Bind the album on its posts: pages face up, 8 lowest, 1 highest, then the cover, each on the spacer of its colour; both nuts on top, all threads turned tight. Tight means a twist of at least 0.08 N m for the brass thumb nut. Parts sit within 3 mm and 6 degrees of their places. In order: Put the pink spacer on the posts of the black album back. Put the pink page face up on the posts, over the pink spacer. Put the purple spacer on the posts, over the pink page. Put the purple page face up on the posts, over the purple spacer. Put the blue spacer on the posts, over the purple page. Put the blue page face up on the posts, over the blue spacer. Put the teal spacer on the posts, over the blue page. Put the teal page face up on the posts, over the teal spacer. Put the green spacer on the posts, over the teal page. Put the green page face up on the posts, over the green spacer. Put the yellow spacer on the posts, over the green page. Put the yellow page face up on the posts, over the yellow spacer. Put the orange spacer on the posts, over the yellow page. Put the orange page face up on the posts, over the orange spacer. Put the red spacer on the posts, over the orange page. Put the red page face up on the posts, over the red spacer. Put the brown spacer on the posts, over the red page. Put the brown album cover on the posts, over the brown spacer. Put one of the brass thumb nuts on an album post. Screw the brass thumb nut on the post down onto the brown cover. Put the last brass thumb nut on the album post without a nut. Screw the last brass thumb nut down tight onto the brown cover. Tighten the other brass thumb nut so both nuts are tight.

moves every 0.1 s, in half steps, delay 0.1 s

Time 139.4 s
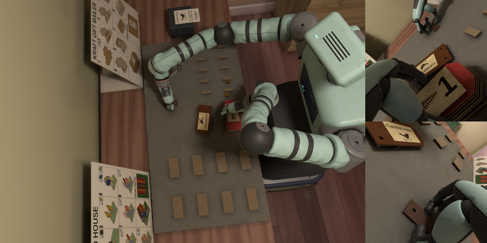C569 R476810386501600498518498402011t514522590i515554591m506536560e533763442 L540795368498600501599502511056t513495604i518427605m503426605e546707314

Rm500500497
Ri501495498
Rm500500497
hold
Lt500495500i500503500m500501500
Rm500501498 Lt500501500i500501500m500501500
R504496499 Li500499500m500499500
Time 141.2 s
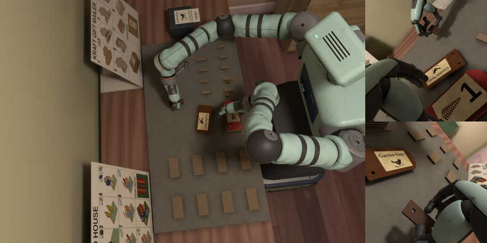C569 R485797382500600498517499401011t514522591i515554592m506537554e535760450 L538787363498600501600501509070t513503604i518419605m503420605e549701304

R613472444499502498500 L452498400498514501500
R616480443499504498500 L448498393500514500500
R617488445499504498500 L449498396499514502500
R617494445 L452498406499514502500
R611496447499502498500 L459496423498512501500
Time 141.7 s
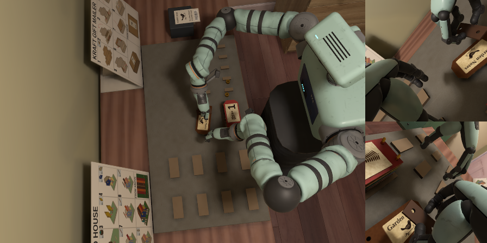C569 R515792367499600499513499401011t514522591i515554592m506537554e537759457 L524787337498600501600502495070t513503604i518419605m503420605e559703273

R602496452499504498500 L472496442498508501500
R584498461 L482496462
R563498472 L490496482501502502500
R541496483 L496498495
R522498491
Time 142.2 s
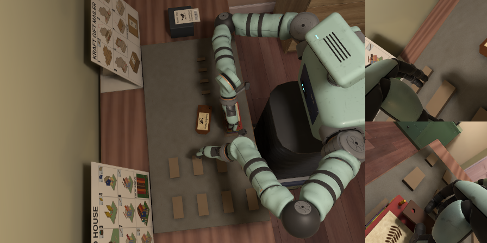C569 R539791355500600499511499401011t514522591i515554592m506537554e535760451 L517787322498600501599502488070t513503604i518419605m503420605e568705261

R510498497
hold
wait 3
L502496501
R501498502 L503496503
hold
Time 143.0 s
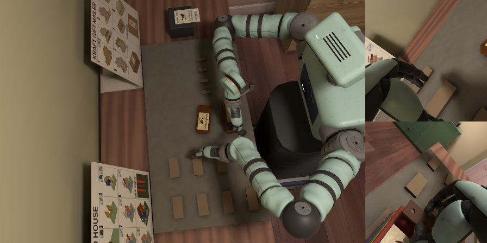C569 R542791354500600499511499401011t514522591i515554592m506537554e534760449 L516787322498600501599502488070t513503604i518419605m503420605e568705261

hold
hold
R502498501501502496500
R502500501500502494500
R502502501500500494500
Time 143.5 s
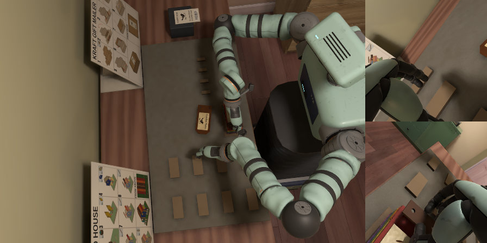C569 R542792354502600499510499401011t514522591i515554592m506537554e534760449 L516787322498600501599502488070t513503604i518419605m503420605e568705261

R502502501502500493500
R502502501
R502502501
R502502501
R502502501
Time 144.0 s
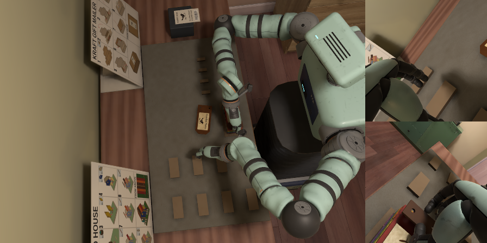C569 R542793354506600500510499401011t514522591i515554592m506537554e535761449 L516787322498600501599502488070t513503604i518419605m503420605e568705261

R502504501
R502504499
hold
hold
hold
R502500501499500502500
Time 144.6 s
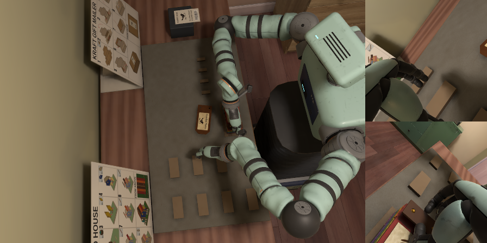C569 R542794354506600500510499401011t514522591i515554592m506537554e535761449 L516787322498600501599502488070t513503604i518419605m503420605e568705261

R502504501498500507500
R502506501499500509500
R502506501498500507500
R502504501499500504500
hold
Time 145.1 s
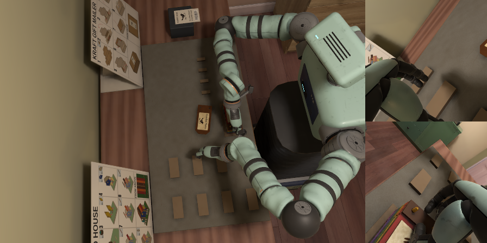C569 R542796354501600499510498401011t514522591i515554592m506537554e536763450 L516787322498600501599502488070t513503604i518419605m503420605e568705261

hold
hold
Rt500502499i500498499
Rt501500500i500499500
Rt500499500i500501500
Rt500498500i500502500
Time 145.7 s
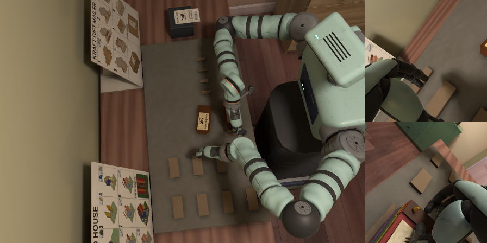C569 R542796354500600499510499401011t515522591i514555592m506537554e536763450 L516787322498600501599502488070t513503604i518419605m503420605e568705261

R502492501t499497500i500503500
R502484501t499494501i499507500m500499504
R502474501t499496500m500499506
R501468504m500499506
R500476513500494500500t500500499m500500504
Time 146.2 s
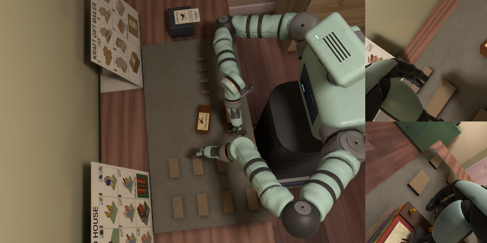C569 R542793354500600499511499401019t514517591i514561592m506536557e535761450 L516787322498600501599502488070t513503604i518419605m503420605e568705261

R499486525500486500500m500500503
R500494546502472499500
R498496568502460499500
R495498587502448501500 L502496506
R494498602502440501500 L501496510
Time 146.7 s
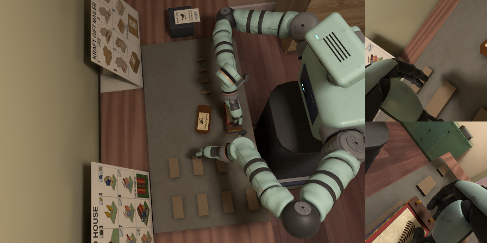C569 R541790364500600499530499405020t514517590i514562592m506536562e537758458 L516787322498600501599502488070t513503604i518419605m503420605e568705261

R494498611502434501500 L499498525
R495498614504432501500 L498498542
R494498617504432501500 L495496566
R494498615505430503500 L493498586
R495498614503430503500 L489504602500500500500
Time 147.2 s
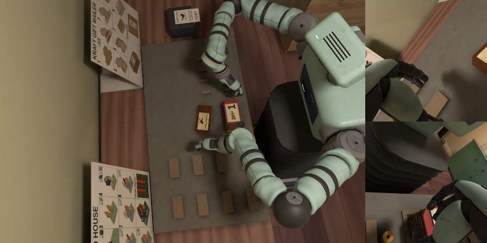C569 R539790394498600500579502439020t514517590i514562592m506536562e545752473 L515787332498600501599502488070t513503604i518419605m503420605e562705268

R495498612503432503500 L489512608
R494498604503438503500 L492528603500500500500
R495498594503444503500 L493542592
R497498572504456501500e519462521 L495544571
R499498551504468501500e509462510 L496542549
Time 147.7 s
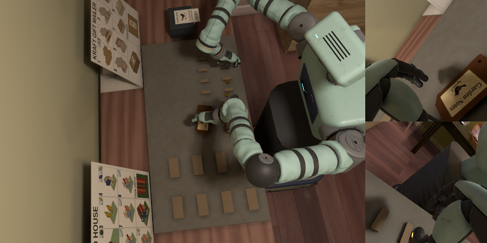C569 R537790423494600498600506494020t514517590i514562592m506536562e553744483 L512793360499600500599501489070t513503604i518419605m503420605e547710294

R500496527502482501500e506478505 L497528526
R504496511502492501500 L501514510
R503496503
hold
R502498499500500500500
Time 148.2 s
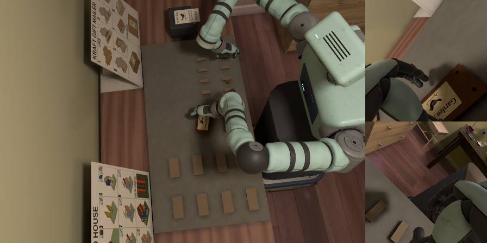C569 R537790431494600499599506511020t514517590i514562592m506536562e556738486 L512800367498600500599502488070t513503604i518419605m503420605e544716302

hold
R501496498
hold
L501496496
hold
hold
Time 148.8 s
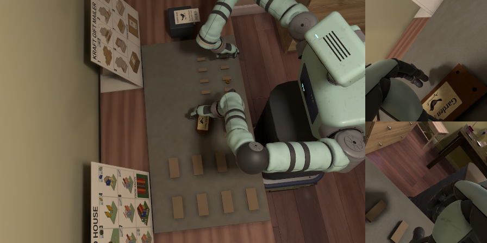C569 R537790431494600499599506511020t514517590i514562592m506536562e555738486 L511800367498600500599502488070t513503604i518419605m503420605e544716302

hold
L503504497
L503510497
L502512499
L502514499
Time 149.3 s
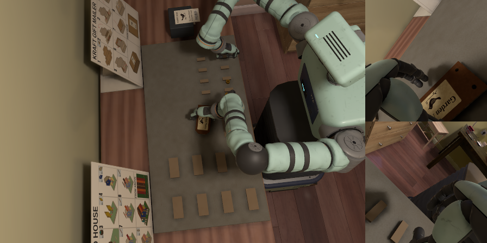C569 R537790431494600499599506511020t514517590i514562592m506536562e555738486 L511802367498600500599502488070t513503604i518419605m503420605e543717302

L502512499
L501510498
L503506497
L504502499
hold
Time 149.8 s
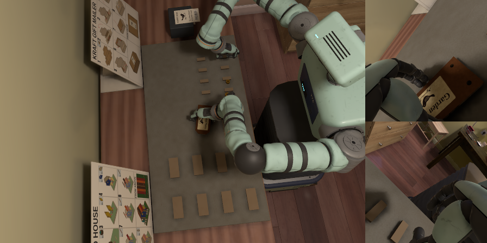C569 R537790431494600499599506511020t514517590i514562592m506536562e555738486 L511805367498600500599502488070t513503604i518419605m503420605e543719303

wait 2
Lt500494500i500506500m500505500
hold
Lt500494500i500506500m500505500
Lt500494500i500506500m500505500
Lt500494500i500506500m500505500
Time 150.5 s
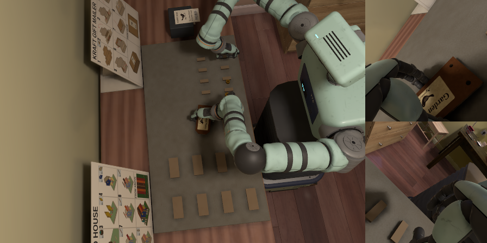C569 R537790431494600499599506511020t514517590i514562592m506536562e555738486 L511806367498600500599502488060t513497604i518425605m503424605e543720303

Lt500499500i500501500m500505500
Lt500495501i500502501m500501500
Lt500490500i500505500
Lt500489500
Lm500502500
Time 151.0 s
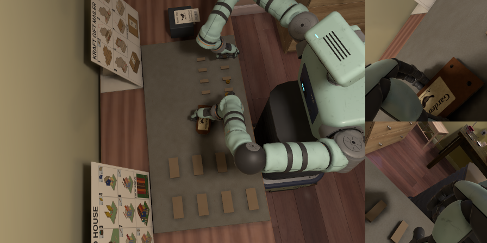C569 R537790431494600499599506511020t514517590i514562592m506536562e555738486 L511806367498600500599502488057t513496605i518427606m503426605e543719303

Lt500492500i500506500
Lm500503499
hold
hold
R502498499t500502500i500499499 L501490498
R502498501t500503500i500496499m500500499 L501480498
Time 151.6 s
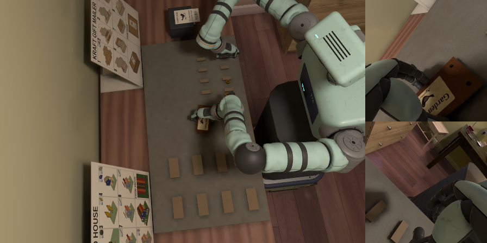C569 R537790431494600499599506511020t514517590i514562592m506536562e555738486 L511806367498600500599502488056t513495604i518427605m503426605e543720303

Rt500502500i500498500m500501500 L502460499
R503496503i500499500 L502440499
R502496506t500503499i500497499m500500499 L503434497
R502498508t500501500i500499500m500500501 L503438497
R500498508t500501500i500498500m499500500 L504456499500494500500
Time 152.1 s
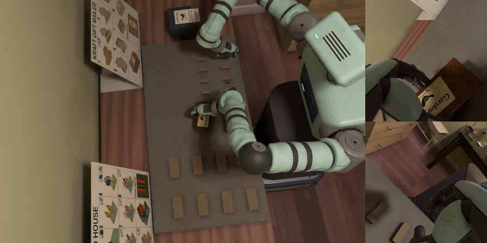C569 R537791432494600499599506511016t514520590i514559591m506537562e556738486 L511794367498600500599502488056t513495604i518427605m503426605e545711301

R500496508i500500501m500500501 L506476498500488500500
R500496506t500501500i500498500 L508490500500476500500
R502498506i500500501 L513496500500464500500
R502498506i500501500 L519498500500450500500
R503496503i500501500 L521496500500438500500
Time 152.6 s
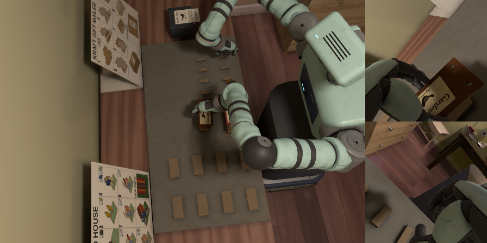C569 R536791435494600499599506511013t514521590i514557592m506537562e558737487 L513788367498600500600502506056t513495604i518427605m503426605e546707304

Rt500499500 L523496499498430501500
L525498499498426501500
R501498496 L525498499500426500500
R502498493 L523498499500428500500
R503498491 L523498499500428500500
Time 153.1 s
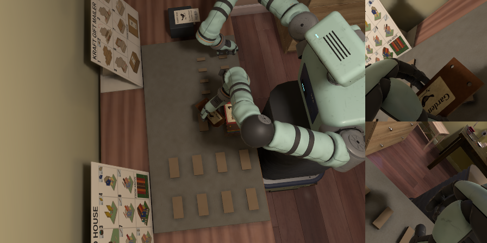C569 R536791435494600499599506511014t514521590i514558592m506537562e558737487 L519788367498600499575502566056t513495604i518427605m503426605e547707320

R503500489 L525496499500426500500
R502504487 L525496499500426500500
R504508484 L523498499500428500500t501492500i499506500m500503500
R505512482 L523498499500428500500
R506514479 L524498497500428500500e490534501
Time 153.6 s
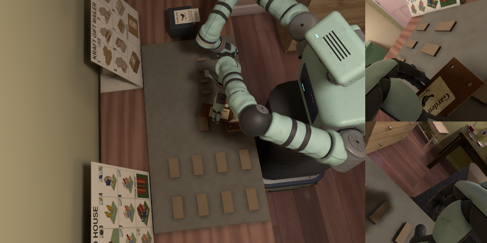C569 R537792432494600499599506511014t514521590i514558592m506537562e556739486 L525788367499600498514502599056t513495604i518427605m503426605e547712329

R505514475 L524498497500426500500
R504512474 L525498499499426498500
R504512472 L525498499499428498500
R506514471 L524498497500428500500
R507514469 L522496497500426500500
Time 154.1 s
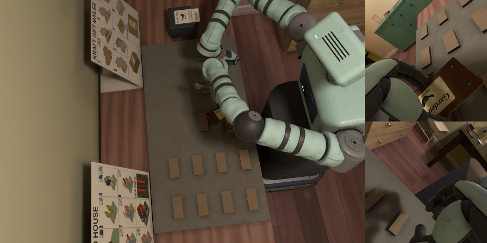C569 R537797426494600499599506511014t514521590i514558592m506537562e552744482 L531789367501600498446502584056t513495604i517427605m503426605e544721326

R506514467 L525498499500426500500
R506514465 L525498499500426500500e489562443
R506512465 L524498497500428500500
R506512467 L522498497500434500500
R505510469 L520498498500440500500
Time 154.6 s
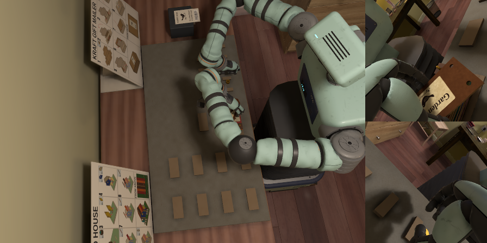C569 R538802417494600499599506511014t514521590i514558592m506537562e547749477 L537788368502600499404502529056t513495604i517427605m503426605e540735311

R505508475 L516498499500452500500
R504504484 L512498498500466500500
R503502491 L508498500500482500500
L506498498500492500500
hold
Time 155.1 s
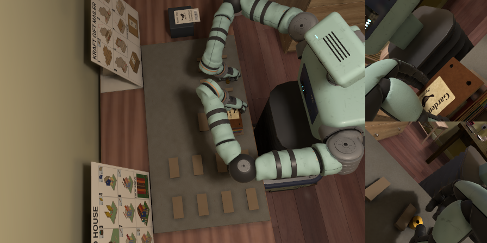C569 R539804411494600499599506511014t514521590i514558592m506537562e545752473 L540789368502600500400502491056t513495604i517427605m503426605e541745301

R501496498
hold
L504496499502500499500
hold
L501498498500500500500t499492500i501506500
L501498498
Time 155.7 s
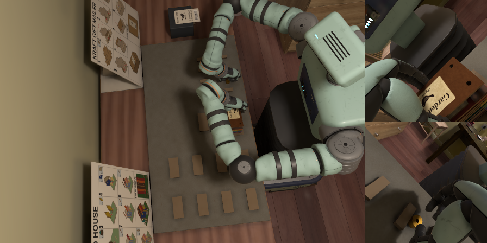C569 R539804411494600499599506511014t514521590i514558592m506537562e544753472 L541788368502600501401502489056t513495604i517427605m503426605e541746300

hold
hold
hold
R503496497
hold
hold
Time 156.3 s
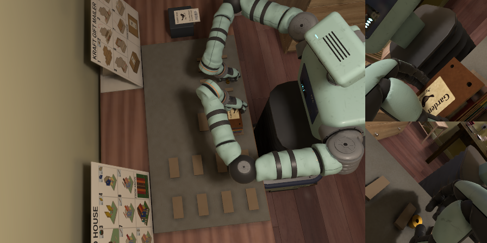C569 R539804411494600499599506511014t514521590i514558592m506537562e544752472 L540788368502600500401502489056t512495604i518427605m503426605e541745301

hold
R502504499 L504504499498498501500
R502510499 L504510499496496501500
R504512499 L504508499496496501500
R504514499 L502504499t501492500i499506500
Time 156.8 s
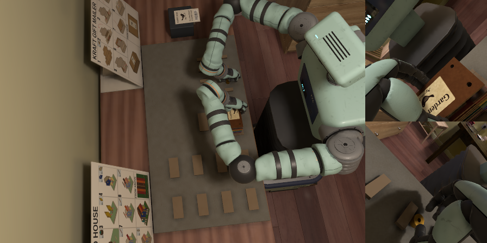C569 R539806411494600499599506511014t514521590i514558592m506537562e545753472 L541790368502600498401502487056t512495604i518427605m503426605e541746301

R502512499 L502504499
R501508498 L502504499
R501506498 L501502498
R502502499 L501502498
hold
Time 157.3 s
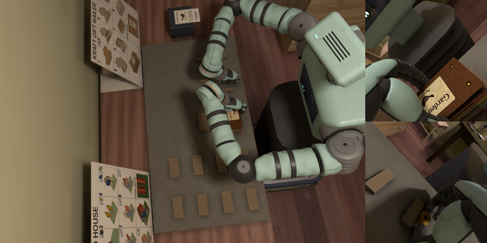C569 R539810411494600499599506511014t514521590i514558592m506537562e545756472 L540792368502600498401501487056t513495604i518427605m503426605e542747301

L504498499
hold
hold
Rt501502500i500497500 L502498499501502502500t501490500i500507500
Rt501505500i501495500 L504500499t501488499i500508500
L504500499500502500500
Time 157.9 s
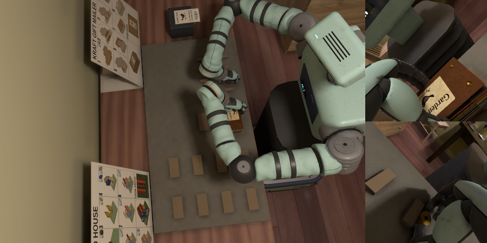C569 R539810411494600499599506511013t514521590i514558592m506537562e545756472 L541792368501600498401501487056t513495604i518427605m503426605e542747301

Ri500495500 L503500497
Ri500495500 L501502498m500504500
Rt500499500i500499500 L502502499
Ri500499498m500500499 L504502499
Rt500503498i501497497m500500497
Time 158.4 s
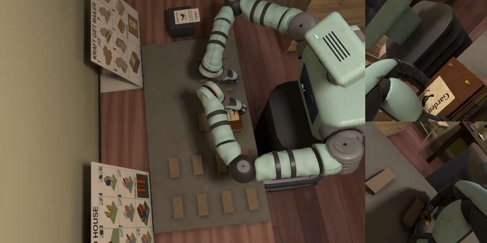C569 R539809411494600499599506511007t514525591i515552592m506537562e545756472 L541793368501600498401501488056t513495604i518427605m503426605e542748301

Rt500505498i501495498
Rm500500497
Rt501505498i501495498m500500497
Rt501506498i501494498
Rm500500497 Lt501491500i500506500m500503500
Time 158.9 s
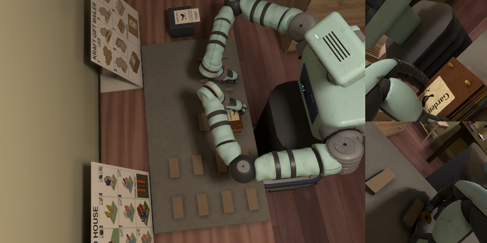C569 R539810411494600499599506511006t514526590i515551591m506537558e545756472 L541794368501600498401501488056t513495604i518427605m503426605e542748301

Lt500497500i500502500m500501500
Rm500500497 Lt500501500i500499500m500499500
Lt500501500i500499500
Lt500502500i500498500m500498500
Rm500501498 L502490499t500502500i500497500m500497500
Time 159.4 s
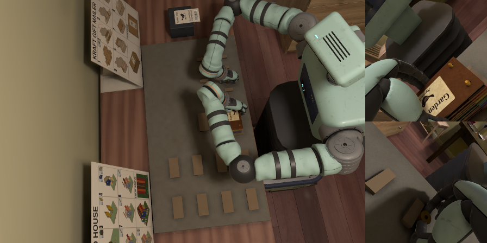C569 R539809411494600499599506511006t515526590i515551592m506537554e545756472 L541794368501600498401501488059t513497604i518425605m503425605e542748301

L501480498t500506500i500495500m500494500
R503492497 L503466497i500495500
R503484497 L503454497m500497500
R501468498 L501458491500494500500t500501500
R503452495 L500472481500488500500
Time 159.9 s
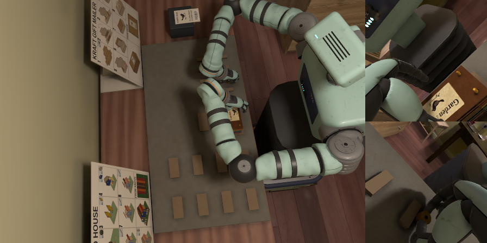C569 R539807411494600499599506511006t515526590i515551592m506538552e545755472 L541786367501600498401501488070t513503604i518419605m503419605e541744301

R502444480500502500500 L496486461500476500500
R500444465500504500500 L494494441500462500500
R498444440500506500500 L490498419502450501500e534538400
R500448418500508500500 L487498404502440501500
R500462399499512498500 L487498395500432500500
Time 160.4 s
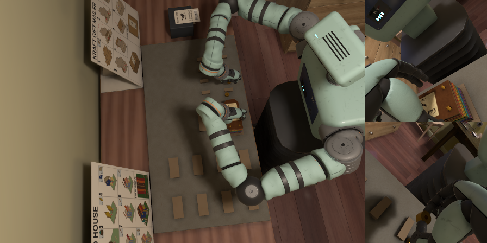C569 R539793401494600499600506507006t515526590i515551592m506538552e540747467 L538784352501600499411500455070t513502604i518419605m503419605e546748284

R499474387499512498500 L488498393500428500500
R499486381500512500500 L488498393500428500500
R499494381499514502500 L487498395500430500500
R498498390498514501500 L487498404500436500500
R499498402498512501500 L490498413498444501500
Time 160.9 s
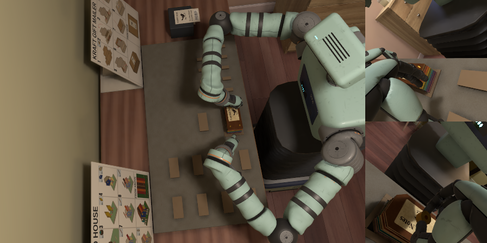C569 R538789370494600501600506495006t515526590i515551592m506538552e529745441 L534784323500600501459501409070t513502604i518419605m503419605e568753253

R500498425498508501500 L493498435498456501500
R499498450498506501500 L495498456500468500500
R500500473 L497496476500482500500
R501498489 L500496492498492501500
R499498498
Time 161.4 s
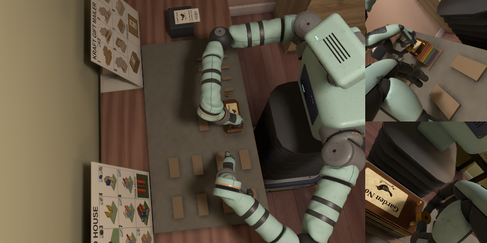C569 R538789354495600501599505489006t515526590i515551592m506538552e528746424 L532784309500600501490501401070t513502604i518419605m503419605e584751243

R501498502499502502500
L501496502500500500500
R502496501498500501500
hold
hold
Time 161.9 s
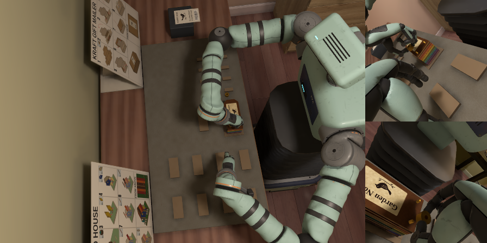C569 R537789353494600500599506489006t515526590i515551592m506538552e528746424 L532784308500600500491500400070t513502604i518419605m503419605e584751243

hold
R501498504 L503498503
R502498506 L502498508
R502498506
hold
L502496501
hold
